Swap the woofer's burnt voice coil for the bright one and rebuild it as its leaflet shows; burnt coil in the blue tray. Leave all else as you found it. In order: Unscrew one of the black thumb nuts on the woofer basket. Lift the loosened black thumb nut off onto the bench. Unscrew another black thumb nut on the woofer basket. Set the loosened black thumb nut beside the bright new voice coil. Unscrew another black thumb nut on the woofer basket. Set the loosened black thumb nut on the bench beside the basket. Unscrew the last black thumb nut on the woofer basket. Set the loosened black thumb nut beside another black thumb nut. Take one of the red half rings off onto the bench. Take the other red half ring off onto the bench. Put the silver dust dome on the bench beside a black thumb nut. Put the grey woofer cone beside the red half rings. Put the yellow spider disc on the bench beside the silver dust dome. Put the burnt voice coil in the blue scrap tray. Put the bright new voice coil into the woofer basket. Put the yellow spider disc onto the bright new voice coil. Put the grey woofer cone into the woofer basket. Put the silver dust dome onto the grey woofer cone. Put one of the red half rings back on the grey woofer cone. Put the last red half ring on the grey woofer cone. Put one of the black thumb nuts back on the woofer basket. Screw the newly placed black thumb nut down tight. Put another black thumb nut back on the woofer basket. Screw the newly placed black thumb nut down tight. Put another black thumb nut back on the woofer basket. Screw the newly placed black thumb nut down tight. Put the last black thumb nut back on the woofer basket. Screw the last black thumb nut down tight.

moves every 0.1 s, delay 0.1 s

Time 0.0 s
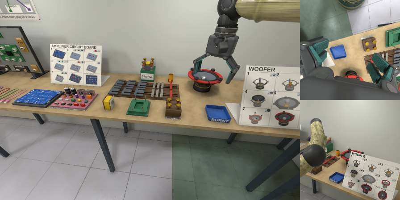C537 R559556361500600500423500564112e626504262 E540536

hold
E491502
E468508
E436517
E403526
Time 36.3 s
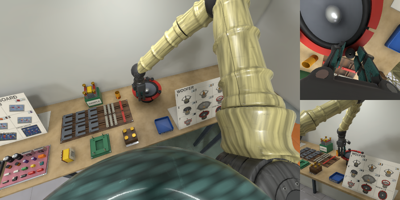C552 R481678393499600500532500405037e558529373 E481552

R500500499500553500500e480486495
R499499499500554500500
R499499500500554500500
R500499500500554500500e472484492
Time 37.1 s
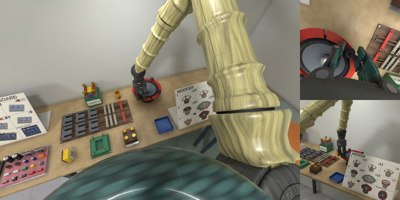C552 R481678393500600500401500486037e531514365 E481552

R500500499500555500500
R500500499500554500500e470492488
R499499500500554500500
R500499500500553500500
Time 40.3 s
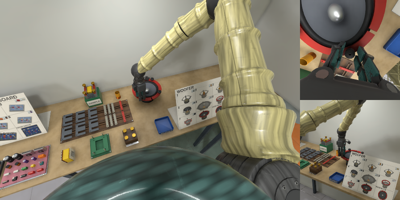C552 R481677393500600500540500408037e560530373 E481552

R499499500500553501500e482486496
R499499500500553500500
R500499499500554500500e476484494
R499499500500554500500
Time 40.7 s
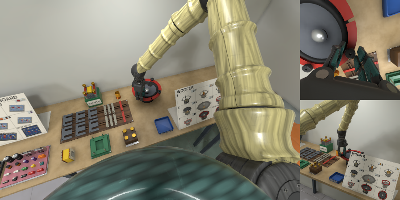C552 R481678393500600500461500408037e551524371 E481552

R499500500500555500500e471484492
R499500500500555500500
R500500499500554500500
R500499499500554500500e467486488
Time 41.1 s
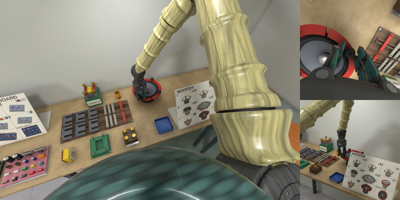C552 R481678393500600500402500478037e534515366 E481552

R499499500500554500500
R500500500500554500500
R500499500500554500500e469491489
R499499499500554500500
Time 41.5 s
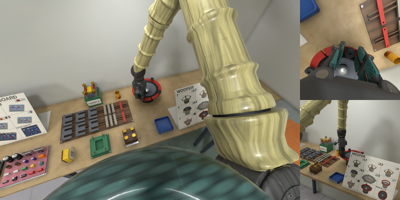C552 R481677393500600500413500549037e523511362 E481552

R500500499500552500500
R500500500500546500500
R499500500500525500482
R500500500500488500500e509501503
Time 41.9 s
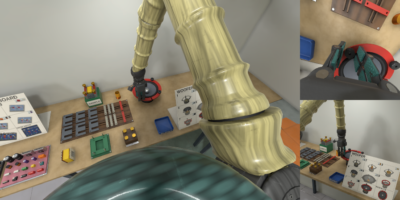C552 R481678393500600500468500595037e510509357 E481552

R501500499500460500500
R501500501500449500500
R500500500500446500500e532507513
R500499500500445500494
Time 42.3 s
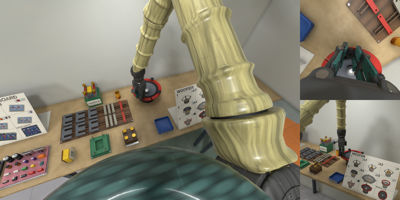C552 R481677393500600500420500561023e517510360 E481552

R500500500500445500500e536510513
R500500500500445500500
R500500500500445500500e538515513
R500500500500446500500
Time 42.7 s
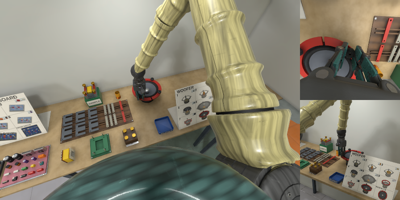C552 R481677393500600500402500481023e532514366 E481552

R501500500500446500500
R501500500500446500500e532518509
R500500500500445499500
R501500501500445500500e527518507
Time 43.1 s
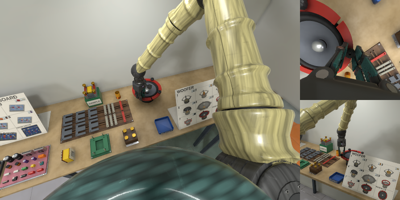C552 R481677393500600500448500414023e547521370 E481552

R501500501500446500500e525517506
R501500500501447500500e521516505
R501500501500448500500
R501500501500449499500e515513503
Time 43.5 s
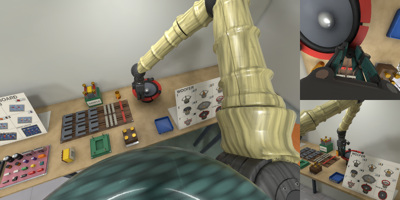C552 R481677393500600500528500404023e558529373 E481552

R501500500501450499500
R500500501500454500500e512510502
R501500501500463500500
R501500501501480500500
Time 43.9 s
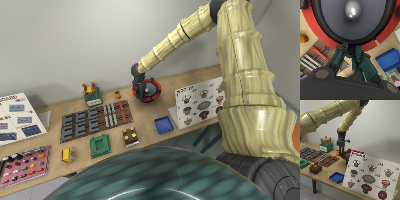C552 R481677393500600499584500446023e564534374 E481552

hold
R501500501500499500500
hold
hold
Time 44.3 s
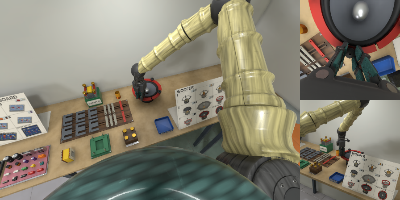C552 R481677393500600499590500457023e565535374 E481552

R500500500500500500500
hold
hold
hold
R500500500500500500500
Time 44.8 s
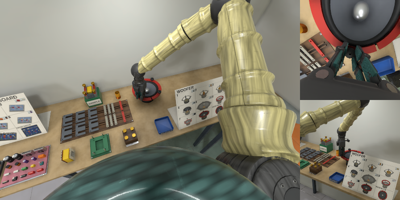C552 R481677393500600499591500458023e565535374 E481552

hold
hold
hold
R500500500500519500514e479481496
R500500500501536500500
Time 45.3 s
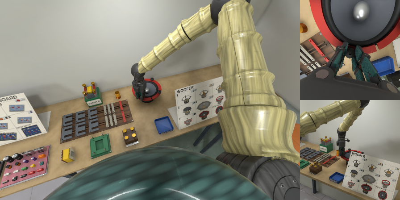C552 R481677393500600499591500458023e565535374 E481552

R499499500501544499500
R499499499500549500500e481486496
R500500500500553500500
R501500500500554500500
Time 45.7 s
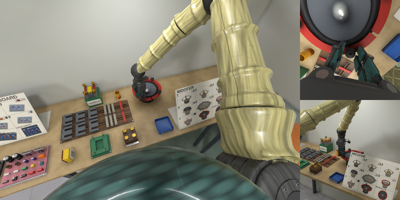C552 R481677393500600500548500413037e554526372 E481552

R499499500500554500500e476484493
R498499499500554500500
R499499499500554501500
R500499500500554501500
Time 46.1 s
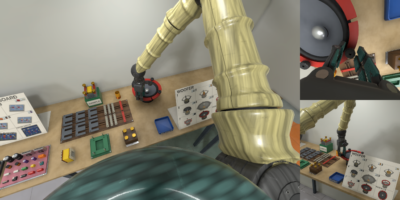C552 R481677393500600500468500405037e543519369 E481552

R500500500500555500500e468488490
R499500499500555500500
R500500499500554500500
R500499500500554500500
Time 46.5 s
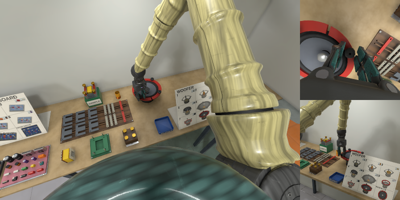C552 R481677393499600500408500460037e528513364 E481552

R499499500499554500500
R500500500499554500500
R500500500500554500500e474496489
R500500499500554500500
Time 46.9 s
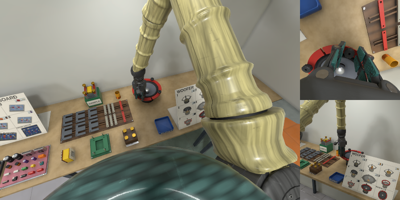C552 R481677393500600500409500541037e514509359 E481552

R500499499500551500500
R499499500500545500500
R499500500500521500482
R500500500500484500500
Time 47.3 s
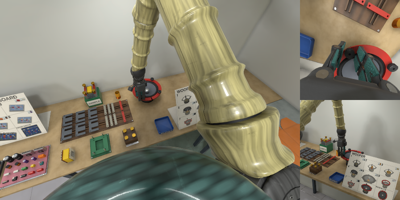C552 R481677393500600500464500593037e504508354 E481552

R501500500500458500500e522501510
R501500501500448500500
R500500500500446500500
R500500500501445500494
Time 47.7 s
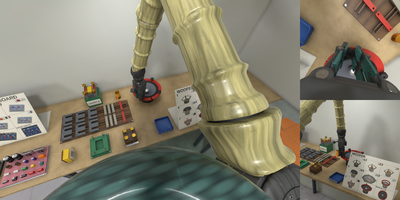C552 R481677393500600500426500567023e510509357 E481552

R500500500500445500500e530505512
R500500500500445500500e535508514
R500500501500445500500
R500500501500446500500
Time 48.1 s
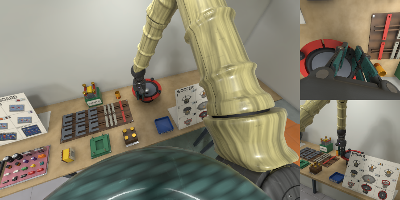C552 R481677393500600500401500489023e523511362 E481552

R499500501500446500500e536513512
R499500501500446500500
R500500501500446500500e535516511
R500500500500445500500
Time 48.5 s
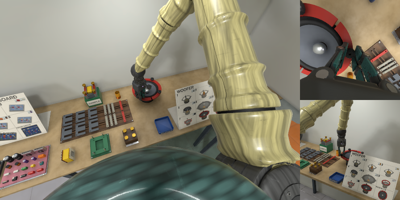C552 R481677393500600500441500419023e538516367 E481552

R500500500500445500500e532518509
R500500500500446500500
R500500500500447500500
R500500500500448500500e523515505
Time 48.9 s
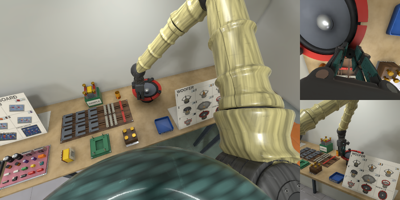C552 R481677393500600500521500402023e551524371 E481552

R499500500500450500500
R500500500500454500500e517514504
R500499500500466500500
R500497500500484500500
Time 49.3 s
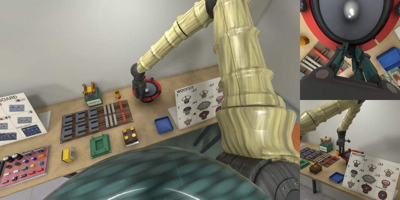C552 R481677393500600500583500444023e559530373 E481552

R500497500
hold
R500499499
hold
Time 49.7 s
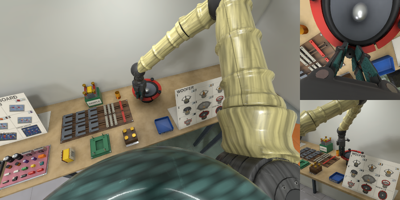C552 R481676393500600500590500456023e561531373 E481552

hold
R500490499
R500479497
R502472489
R504473481500502500500e512480490
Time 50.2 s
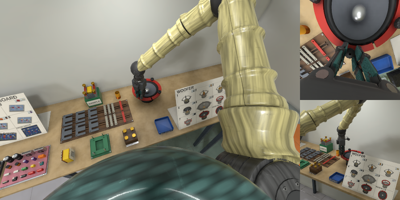C552 R481670392500600500590500456023e563525371 E481552

R504481481500513500500e507482491
R503492483499526500500e496483493
R503499481499533500500e489483494
R504502476500536500500e485482493
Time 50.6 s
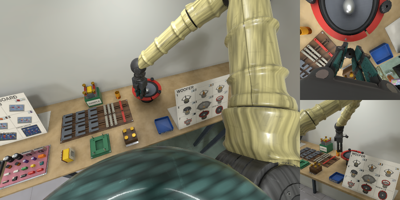C552 R483663385500600500579500439023e564518368 E481552

R505505472500537500500e481482493
R506507470500537500500e476482493
R507510469500537500500
R507512468499537500500
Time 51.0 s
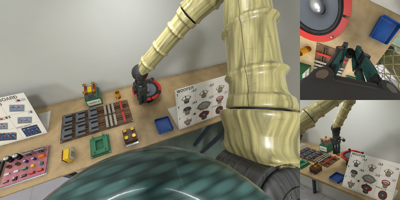C552 R485666374500600500535500406023e556511365 E481552

R507512469499535500500e463487491
R506511471500533500500e461488490
R506510473500531500500
R505510475499529500500
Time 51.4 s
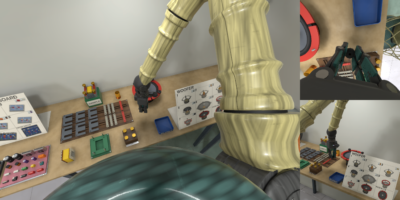C552 R489671360499600500482500402023e539504361 E481552

R504510476499528500500e482502499
R505511477500529500500e517518514
R506512478500530500500e533527521
R507515479500532501500e531531521
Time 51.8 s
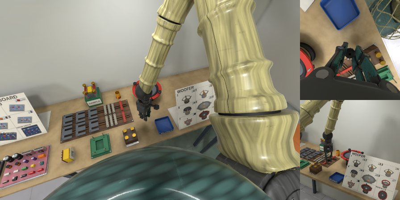C552 R492675350500600500442500419023e533505361 E481552

R505517478499535501500e531536521
R503522478500531500500e527544522
R504531478500520500500
R504539482500510500500
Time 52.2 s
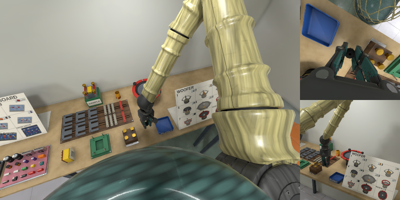C552 R493683340500600500411500455023e545521370 E481552

R503544489
R501538494500501500500
R500525498
R500513499
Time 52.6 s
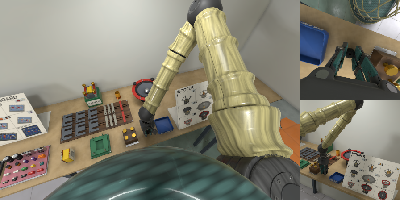C552 R495702334500600500407500464023e547546378 E481552

R500507500
hold
hold
hold
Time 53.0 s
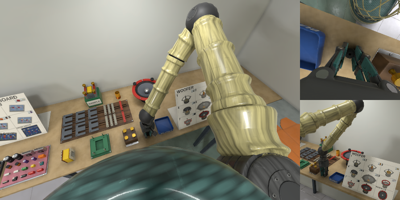C552 R495705334500600500407500464023e547548378 E481552

R500501499500500500517
hold
hold
hold
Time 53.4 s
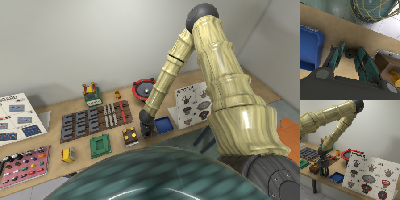C552 R495705334500600500407500464040e547549378 E481552

R500498500
R500489500
R500478500
R499465502e502460491
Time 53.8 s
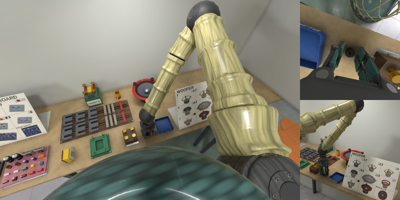C552 R495702334500600500407500464040e547547378 E481552

R498456505500501500500e501450486
R495455514500504500500e502447483
R492459524500510500500
R490469535500521500500
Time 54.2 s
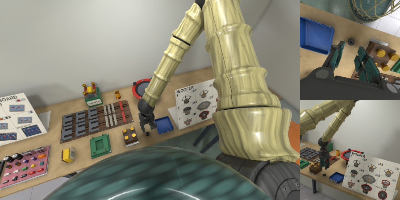C552 R493684339500600500405500468040e549527373 E481552

R488478543499531500500
R487485548499534500500
R486489550500533500500e511500499
R485492551501532500500e510506502
